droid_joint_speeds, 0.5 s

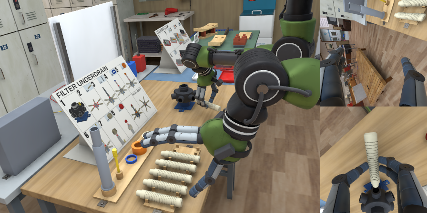R joints 24 -8 95 -38 -98 -77, 334 -407 64, 0 1 -100, 63 78 0, 19, tips 0 -18 143, 12 18 146, -12 17 146. L joints 1 -40 141 0 -84 -1, 355 224 246, 83 1 -56, -56 0 -83, 126, tips 0 75 145, 12 -74 147, -12 -74 147. Torso joints 754. Base. Camera 257 630 590, 24 -86 -45, -97 -22 -10

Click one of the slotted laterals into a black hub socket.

[0.02, 0.09, -0.09, -0.02, 0.03, -0.01, 0.97, 0.000, 0.000, 0.000, 0.000, 0.000, 0.000, 0.000, 0.000, 0.000, 0.00, 0.00, 0.00, 0.00, 0.00, 0.00, 0.00, 0.000, 0.000, 0.000, 0.000, 0.000, 0.000, 0.000, 0.000, 0.000, 0.000, 0.000, 0.000, 0.000]
